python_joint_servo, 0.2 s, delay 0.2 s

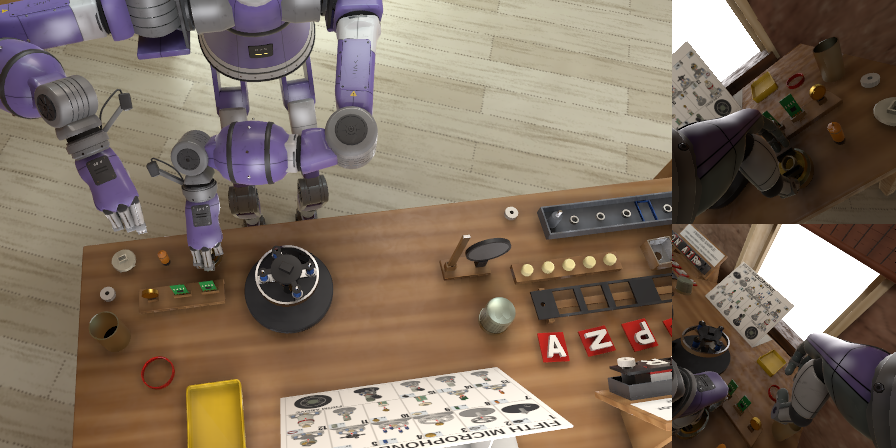R joints 132 85 -90 132 75 -57 34, 469 -250 244, 20 7 -98, 92 32 22, 13, tips 17 27 106, 17 67 108, 6 43 74, -10 40 66. L joints 103 -5 -96 95 39 -93 100, 437 -169 40, -3 0 -100, -100 3 3, 48, tips 14 -15 124, 24 -78 125, 6 -79 125, -10 -40 66. Torso joints 403. Base. Camera 988 -22 1147, -45 10 -89, 17 99 3
right.servo_j([2.304, 1.484, -1.565, 2.298, 1.301, -0.988, 0.593])
right.gripper.move(0.013)
right.move_thumb(0.017, 0.027, 0.106)
right.move_index(0.017, 0.067, 0.108)
right.move_middle(0.006, 0.043, 0.074)
right.move_ring(-0.010, 0.040, 0.066)
left.servo_j([1.800, -0.088, -1.677, 1.660, 0.689, -1.625, 1.744])
left.gripper.move(0.048)
left.move_thumb(0.014, -0.015, 0.124)
left.move_index(0.024, -0.078, 0.125)
left.move_middle(0.006, -0.079, 0.125)
left.move_ring(-0.010, -0.040, 0.066)
torso.move(0.403)
base.move(0.000, 0.000, 0.000)

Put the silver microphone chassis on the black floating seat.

right.servo_j([2.306, 1.484, -1.564, 2.298, 1.302, -0.988, 0.592])
right.gripper.move(0.014)
right.move_thumb(0.017, 0.027, 0.107)
right.move_middle(0.006, 0.044, 0.074)
left.servo_j([1.784, -0.087, -1.676, 1.657, 0.671, -1.625, 1.741])
left.gripper.move(0.047)
left.move_thumb(0.015, -0.017, 0.124)
left.move_index(0.024, -0.077, 0.125)
left.move_middle(0.006, -0.078, 0.125)
